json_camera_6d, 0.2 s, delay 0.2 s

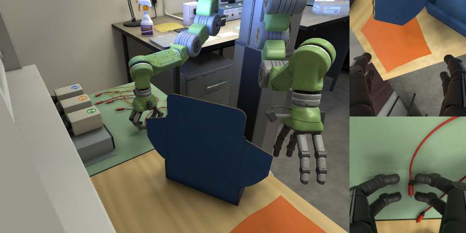R -114 37 1033, 3 83 56, 84 -32 43, 23, tips 18 -20 130, 18 19 130, -18 19 130, -18 -20 131. L 301 117 620, -2 97 24, -2 -24 97, 126, tips 18 74 147, 18 -74 147, -18 -74 147, -18 74 147. Base. Camera 619, -2 -83 -55
{"right": {"position": [-0.114, 0.037, 1.033], "rotation": [-0.538, -0.461, 0.706, 0.843, -0.322, 0.432], "gripper": 0.023, "thumb": [0.018, -0.020, 0.130], "index": [0.018, 0.019, 0.130], "middle": [-0.018, 0.019, 0.130], "ring": [-0.018, -0.020, 0.131]}, "left": {"position": [0.301, 0.117, 0.620], "rotation": [-1.000, -0.016, -0.026, -0.022, -0.241, 0.970], "gripper": 0.126, "thumb": [0.018, 0.074, 0.147], "index": [0.018, -0.074, 0.147], "middle": [-0.018, -0.074, 0.147], "ring": [-0.018, 0.074, 0.147]}, "base": [0.000, 0.000, 0.000]}

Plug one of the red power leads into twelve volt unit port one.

{"right": {"position": [-0.114, 0.038, 1.035], "rotation": [-0.537, -0.455, 0.710, 0.843, -0.314, 0.437], "gripper": 0.023, "thumb": [0.018, -0.020, 0.131], "index": [0.018, 0.019, 0.130], "middle": [-0.018, 0.019, 0.130], "ring": [-0.018, -0.019, 0.130]}, "left": {"position": [0.301, 0.117, 0.620], "rotation": [-1.000, -0.014, -0.025, -0.021, -0.241, 0.970], "gripper": 0.126, "thumb": [0.018, 0.074, 0.147], "index": [0.018, -0.074, 0.147], "middle": [-0.018, -0.074, 0.147], "ring": [-0.018, 0.074, 0.147]}, "base": [0.000, 0.000, 0.000]}
